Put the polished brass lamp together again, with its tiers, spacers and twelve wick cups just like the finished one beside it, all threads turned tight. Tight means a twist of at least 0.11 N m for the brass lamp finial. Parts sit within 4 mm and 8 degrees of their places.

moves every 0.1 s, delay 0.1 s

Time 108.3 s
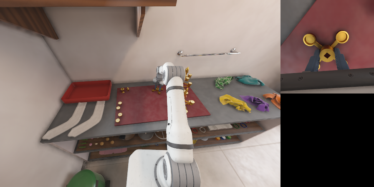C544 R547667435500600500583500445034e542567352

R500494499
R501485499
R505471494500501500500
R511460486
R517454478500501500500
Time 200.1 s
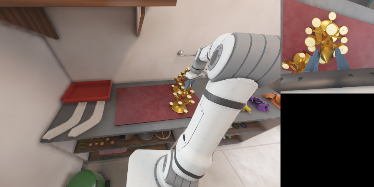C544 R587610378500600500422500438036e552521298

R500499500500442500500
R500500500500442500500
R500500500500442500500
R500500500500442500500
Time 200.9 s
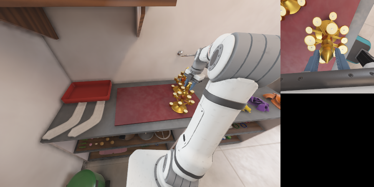C544 R587610378500600500564500424036e552521297

R500500500500442500500
R500499500499442500500
R500499500499442500500
R500500500500454500500
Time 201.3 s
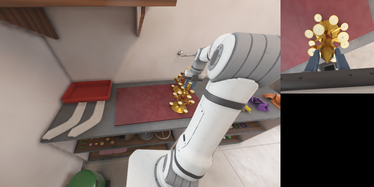C544 R587610378500600500599500483036e552521297

R500500500500476500500
R500500499500493500500
R500500500
R500500500500500500464
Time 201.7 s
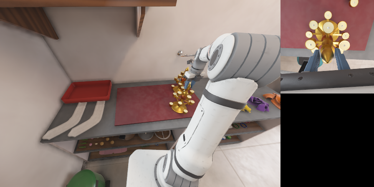C544 R587610378500600500597500525036e552521297

hold
hold
hold
hold
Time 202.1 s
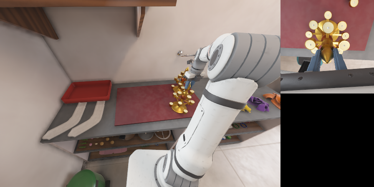C544 R587610378500600500597500525027e552521298

hold
R499500500500511500500
R499500500500531500500
R500500500500547500500
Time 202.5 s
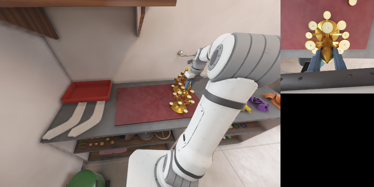C544 R587610378500600500600500507027e552521298

R500500500500553500500
R500500500500554500500
R500500500500554500500
R500500500500554500500
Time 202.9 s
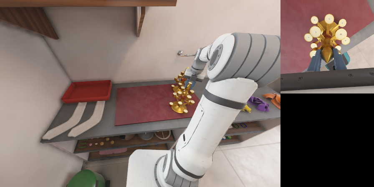C544 R587610378500600500584500446027e552521298

R500500500500554500500
R500500500500553500500
R500500500500553500500
R500500500500550500500
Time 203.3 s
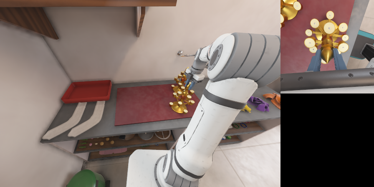C544 R587610378500600500526500403027e552521298

R500500499500543500500
R500500499500537500500
R500500499500535500500
R500500499500535500500
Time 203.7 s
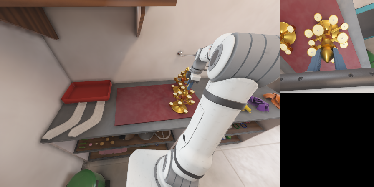C544 R587610378500600500463500407027e552521297

R500500499500535500500
R500500499500535500500
R500500499500535500500
R500500499500528500500
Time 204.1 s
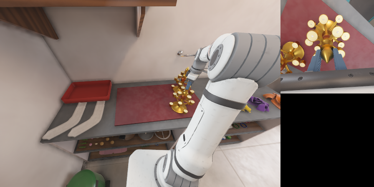C544 R587610379500600500428500430027e552521297

R500500499500516500500
hold
hold
R500500499499514500500
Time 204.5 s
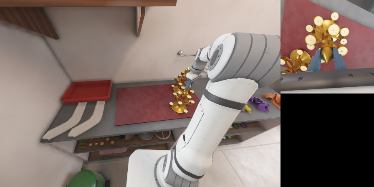C544 R587610379500600500416500445027e552521297

R500500499499527500500
R499500499500534500500
R499500500500534500500
R500500500500534500500
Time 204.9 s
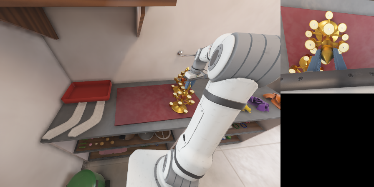C544 R587610378500600500402500481027e552521297

R500500500500533500500
R500500500500523500500
hold
hold
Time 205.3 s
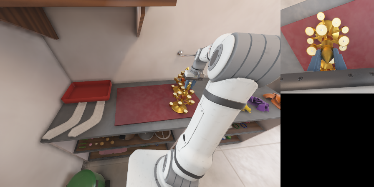C544 R587610378500600500401500511027e552521298

hold
R500500500500501500510
R500500500500501500509
hold
hold
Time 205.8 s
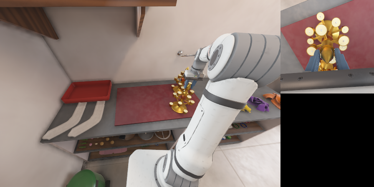C544 R587610378500600500401500512036e552521298

R500500500500489500500
R500500500500471500500
R500500500500456500500
R500499500500450500500
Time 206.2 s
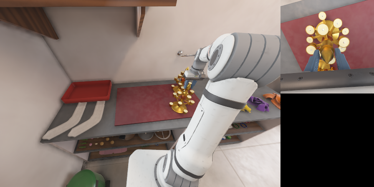C544 R587610378500600500401500488036e552521298

R500499500500449500500
R500499500500450500500
R500500499500450500500
R500500499500450500500
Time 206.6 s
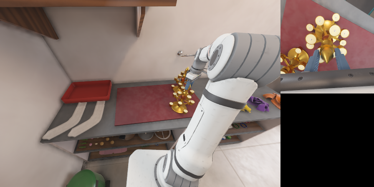C544 R587610378500600500432500427036e552521298

R500500500500460500500
R500500500500478500500
hold
hold
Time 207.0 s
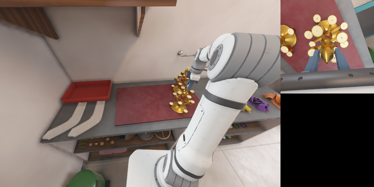C544 R587610378500600500471500404036e552521297

R500499500500501501464
hold
R500500500500500500500
hold
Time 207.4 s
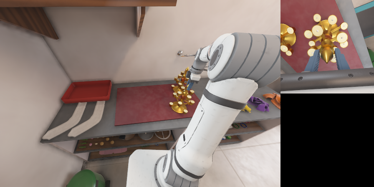C544 R587610378500600500471500404028e552521298

hold
hold
R500500499500507500500
R500500499500519500500
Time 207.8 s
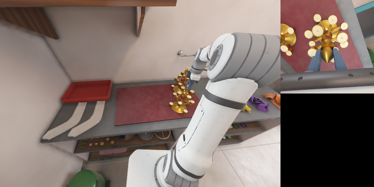C544 R587610378500600500470500404027e552521298

R500500499500530500500
R500500499500534500500
R500501499500536500500
R500501499500536500500
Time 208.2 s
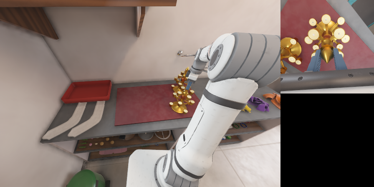C544 R587610378500600500438500422028e552521297

R500501499500528500500
R500500499500516500500
hold
hold
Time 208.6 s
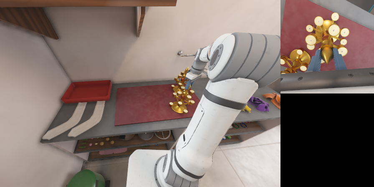C544 R587610378500600500417500445027e552521297

R499500500500501500513
hold
hold
hold
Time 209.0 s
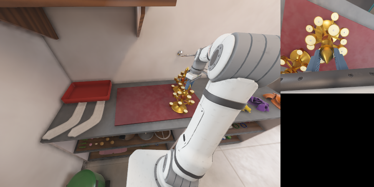C544 R587610378500600500416500445036e552521297

R501498500
R501489499
R501479497
R504471490
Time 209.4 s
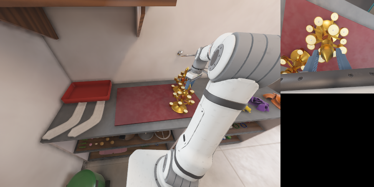C544 R587606378500600500416500445040e552521296

R509470480500501501540
R513474466501501501540
R514480455500501500540
R511486447499500499540
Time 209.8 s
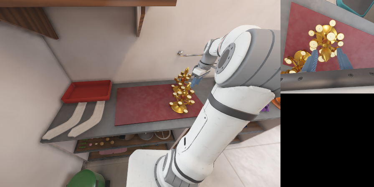C544 R591596366499600501416500446053e549517285

R507490447499499499540
R504493456499499500540
R503495468499500500539
R502498483499500500500
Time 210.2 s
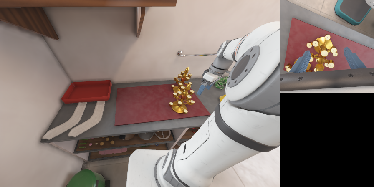C544 R594593348500600501416500446089e544515272

hold
hold
hold
hold
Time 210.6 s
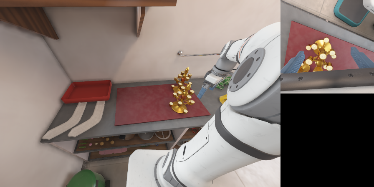C544 R594593347500600500416500446110e543515271

hold
hold
hold
hold
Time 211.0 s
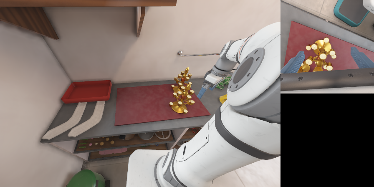C544 R594593347500600500416500446110e543515271

hold
hold
hold
hold
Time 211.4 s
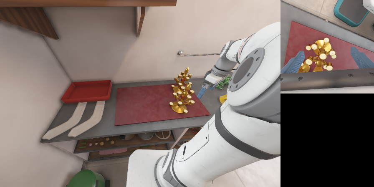C544 R594593347500600500416500446110e543515271

done
